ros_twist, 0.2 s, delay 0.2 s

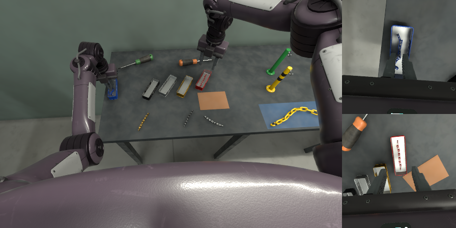R 641 -204 901, 0 0 -100, -53 -85 0, 50. L 614 258 816, 5 0 -100, 11 -99 0, 12. Camera 122 -4 1425, 46 -3 -89, -6 -100 0

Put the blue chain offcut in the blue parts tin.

right_twist: {linear: {x: 0.000, y: 0.000, z: 0.000}, angular: {x: 0.00, y: 0.00, z: 0.00}}
right_gripper: {position: 0.050}
left_twist: {linear: {x: 0.005, y: 0.001, z: 0.149}, angular: {x: 0.02, y: -0.40, z: 0.03}}
left_gripper: {position: 0.050}
